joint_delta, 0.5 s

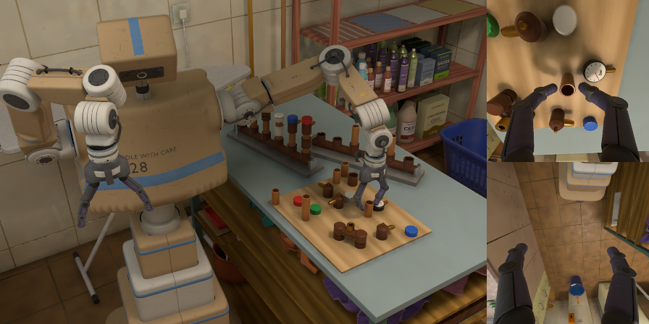R joints 149 3 -121 77 -84 60 61, 383 -144 1116, 0 0 -100, 0 100 0, 126, tips 0 -74 146, 0 74 147. L joints -11 112 -9 98 -64 18 20, 273 589 854, 0 0 -100, -13 99 0, 33, tips 0 25 146, 0 -25 146. Torso joints 425. Base. Camera 1363 -180 1826, -80 28 -53, 35 94 -4

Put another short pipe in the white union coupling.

L502499498508501492501473t500491500i500508500 B500500500
